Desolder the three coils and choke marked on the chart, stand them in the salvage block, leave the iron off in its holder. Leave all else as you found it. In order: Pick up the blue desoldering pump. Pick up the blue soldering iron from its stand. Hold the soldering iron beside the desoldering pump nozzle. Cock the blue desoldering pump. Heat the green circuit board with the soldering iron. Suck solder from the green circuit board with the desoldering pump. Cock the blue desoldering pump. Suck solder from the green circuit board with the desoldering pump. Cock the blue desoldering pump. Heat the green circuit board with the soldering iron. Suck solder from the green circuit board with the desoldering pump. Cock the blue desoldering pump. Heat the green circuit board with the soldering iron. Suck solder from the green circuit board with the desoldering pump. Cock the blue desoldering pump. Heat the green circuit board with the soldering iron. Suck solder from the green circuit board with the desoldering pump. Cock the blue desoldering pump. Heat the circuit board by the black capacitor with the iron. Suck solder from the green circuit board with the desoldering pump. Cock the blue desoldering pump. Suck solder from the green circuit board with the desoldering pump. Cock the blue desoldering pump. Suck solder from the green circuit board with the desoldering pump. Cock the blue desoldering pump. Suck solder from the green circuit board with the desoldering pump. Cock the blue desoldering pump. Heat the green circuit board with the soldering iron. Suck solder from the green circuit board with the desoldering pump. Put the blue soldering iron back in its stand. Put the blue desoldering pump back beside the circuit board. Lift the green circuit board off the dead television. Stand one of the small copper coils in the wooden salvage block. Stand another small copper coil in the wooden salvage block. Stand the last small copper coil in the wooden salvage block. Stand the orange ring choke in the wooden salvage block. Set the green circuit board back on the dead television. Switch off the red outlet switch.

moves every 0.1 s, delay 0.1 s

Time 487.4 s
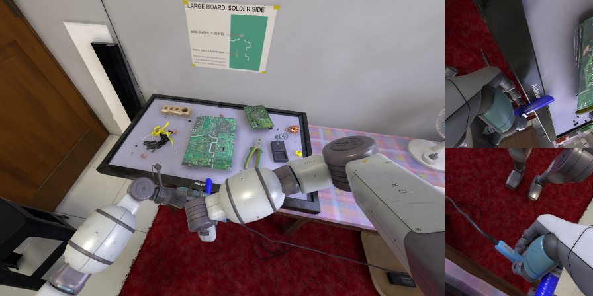C552 R488699312508572568490569428012t521542652i530575654m507575655e581596314 L480679323600500498500400500023t521465653i530419655m506424655e384640217 E500552

hold
Li500502500
R502502507
R502501499 L500500500
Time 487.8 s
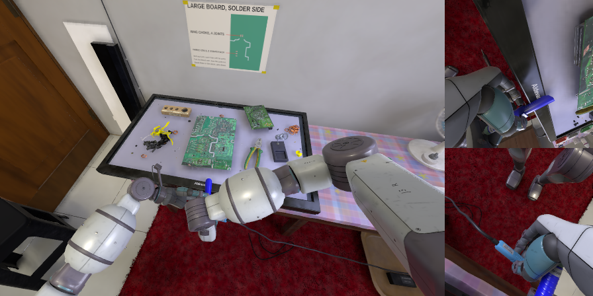C552 R488699312509572568490569428012t521542652i530575654m507575655e581596314 L480679323600500498500400500023t521465653i530419654m506424655e384640217 E500552

R502501490 L500500499
R501501480 L500500499
R500501470
R499500462 L500498499
